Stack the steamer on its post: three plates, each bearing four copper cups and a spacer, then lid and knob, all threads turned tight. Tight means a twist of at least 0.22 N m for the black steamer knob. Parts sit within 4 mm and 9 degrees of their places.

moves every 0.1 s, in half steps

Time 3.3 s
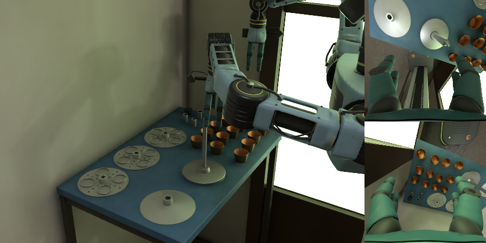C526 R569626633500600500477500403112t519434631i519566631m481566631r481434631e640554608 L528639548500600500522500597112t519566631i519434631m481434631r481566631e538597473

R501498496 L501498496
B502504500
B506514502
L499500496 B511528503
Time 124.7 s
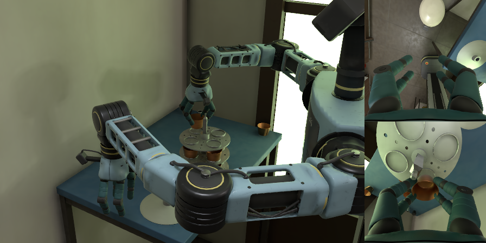C526 R514656573497599514404501473029t519477630i519523630m481526631r481474630e587607595 L464653456500600500519500598049t519533631i519468631m481468631r481532631e511605396

R500528494t500502499i500495499m500490497r500510498
R503516497499500502500t500501499i500497499m500492498r500508498
hold
Rr500509498
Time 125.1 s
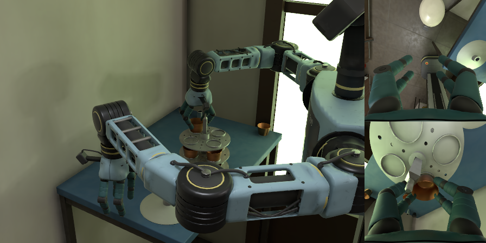C526 R514659573496599514404500474030t519477630i519523630m481527631r481473631e587608595 L464653456500600500519500598049t519533631i519468631m481468631r481532631e511605396

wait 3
R501498498
hold
R499500496
hold
hold
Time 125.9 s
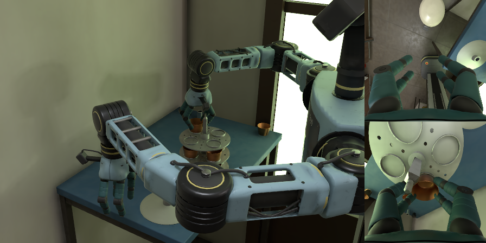C526 R514659572496599514404500473030t519477630i519523630m481527631r481473631e586608595 L464653456500600500519500598049t519533631i519468631m481468631r481532631e512605396

R502498499
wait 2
Rt500501500i500498500m500496499r500505499
R501500498t500501500i500501500m500501500r500501500
Rt500498500i500502500m500502500r500498500
R501498498t500495500i500504500m500504500r500496500
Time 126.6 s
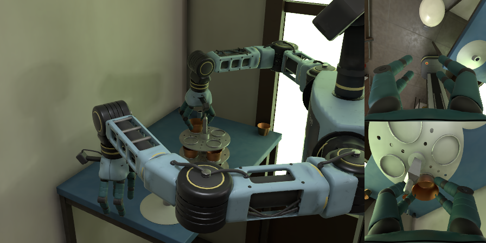C526 R514659573496599514404500473032t519476630i519525630m481529631r481472631e586608595 L464653456500600500519500598049t519533631i519468631m481468631r481532631e512605396

R502484499t500487500i500512500m500510500r500489500
R504468501500502500500t500487500i500513500m500511500r500488500
R508452521500512500500t500491501i500510501m500507500r500493500
R515448548500528500500
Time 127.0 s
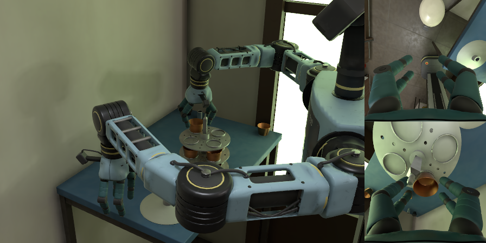C526 R514656573496599514403500475057t519463630i519536631m481538631r481462631e587608595 L464653456500600500519500598049t519533631i519468631m481468631r481532631e512605396

R524460585500546500500
R530480614500562500500
R534508628500574500500
R534534628500580500500
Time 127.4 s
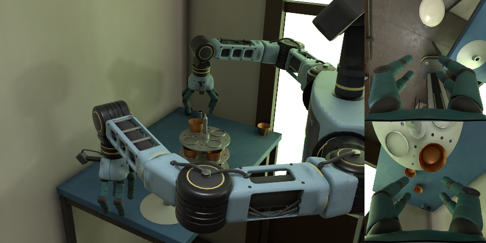C526 R517651589500599513400500503061t519462631i519538631m481538631r481461631e592607596 L464653456500600500519500598049t519533631i519468631m481468631r481532631e512605396

R532562616501580498500
R529586605502580499500
R527604596502580499500
R525616589502580501500
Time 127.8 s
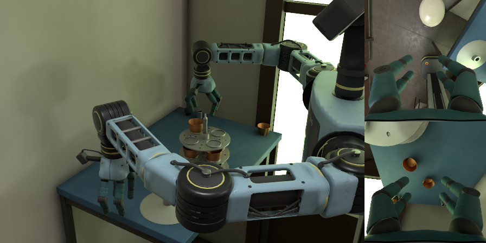C526 R521663606507599511411501545061t519462631i519539631m481538631r481461631e594609596 L464653456500600500519500598049t519533631i519468631m481468631r481532631e511605396

R524622587502580501500
R523620582504576501500
R520606571504566501500e470522495
R518584558504554501500e470518495
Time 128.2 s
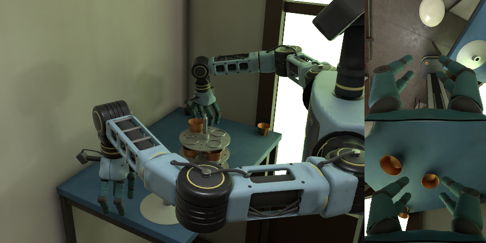C526 R525682620512599508437502577061t519462631i519539631m481538631r481461631e591613595 L464653456500600500519500598049t519533631i519468631m481468631r481532631e512605396

R512554537503536503500e480512496
Re488506498
hold
hold
